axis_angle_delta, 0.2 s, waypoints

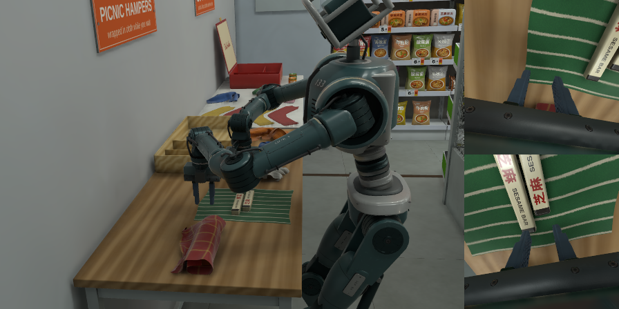R 370 -102 49, 0 1 -100, 100 -1 0, 35. L 474 62 53, 1 0 -100, -100 1 -1, 36. Base. Camera 175 1444 706, 14 -93 -34, -99 -13 -4

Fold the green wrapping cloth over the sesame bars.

right position: 2.9 -0.1 0.2; rotation: 0.73 -0.56 0.40 0.1
left position: 0.1 -0.2 -0.5; rotation: 0.28 0.60 0.75 0.1
base: 0.0 0.0 0.0
